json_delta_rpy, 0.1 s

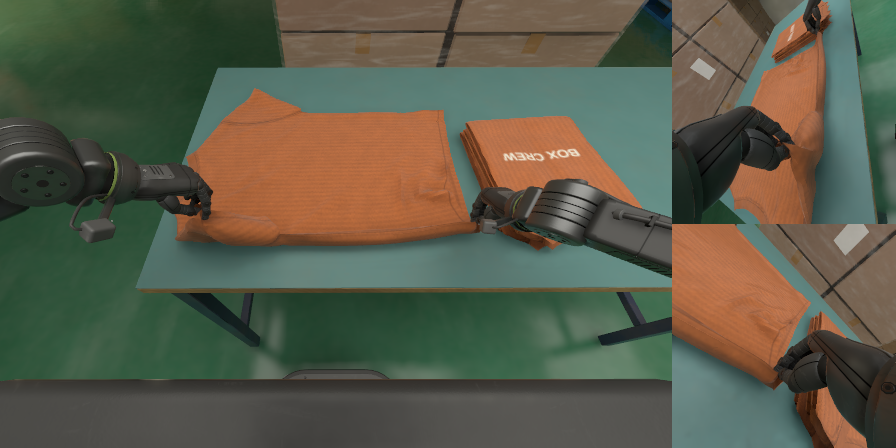R 427 -282 59, 0 0 -100, 100 0 0, 0, tips 12 45 100, 18 46 105, 4 47 106, -10 40 102, -23 42 92. L 384 225 152, 1 0 -100, -65 76 0, 0, tips 10 -44 100, 19 -46 105, 2 -49 106, -11 -41 102, -23 -42 92. Base. Head 0 58. Camera 121 0 546, 53 0 -85, 0 -100 0

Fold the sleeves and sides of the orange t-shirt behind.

{"right": {"position": {"x": 1.7, "y": 1.0, "z": 1.5}}, "left": {"position": {"x": 5.1, "y": -0.8, "z": 2.7}}}
